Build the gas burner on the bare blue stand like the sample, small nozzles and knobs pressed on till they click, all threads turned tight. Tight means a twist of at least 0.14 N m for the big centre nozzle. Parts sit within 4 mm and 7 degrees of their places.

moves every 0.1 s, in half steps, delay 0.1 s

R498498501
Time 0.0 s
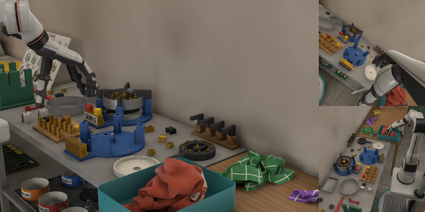C518 R422606609499600500573500568136t521485675i530648677m506649678r482650673l460647646e330511651

B499497500
B497487500
B493475500
B490462500
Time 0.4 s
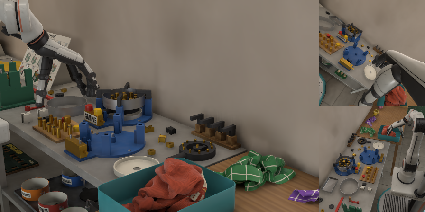C518 R424605605500600500573500568136t521485675i530648677m506649678r482650673l460647646e332511646

R502502496 B487453500
B486445500
B484440500
B484439500
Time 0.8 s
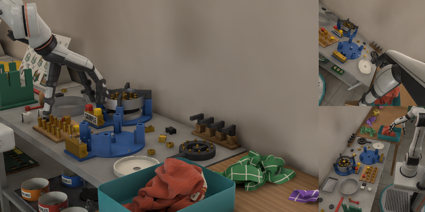C518 R436606583499600500573500568136t521485675i530648677m506649678r482650673l460647646e344511625

B483439500
B485443500
B486448500
B488456499
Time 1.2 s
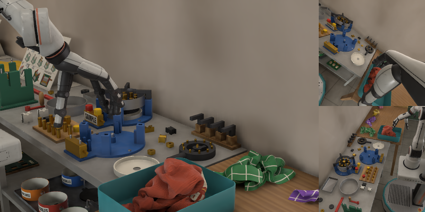C518 R448606560499600501573500568136t521484675i530648677m506649678r482650673l460647646e356511602

B491467499
B495479500
B498491501
hold
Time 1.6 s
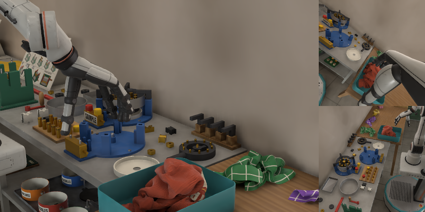C518 R453606551499600501573500568136t521484675i530648677m506649678r482650673l460647646e360511593

hold
hold
hold
hold
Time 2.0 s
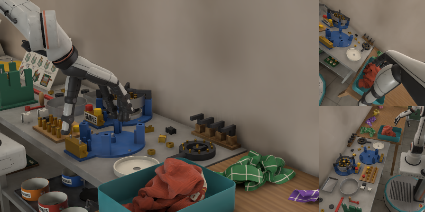C518 R453606551499600500573500568136t521484675i530648677m506649678r482650673l460647646e361511593

hold
hold
R498508501e500508500
R498522501e500524500
R500538503e500538500
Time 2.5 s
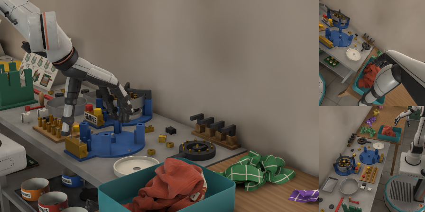C518 R453607551499600500573500568136t521484675i530648677m506649678r482650673l460647646e360512593

R501548502e502542499
R500552500e503542498
R498546501e502542499
R500538503e498540501
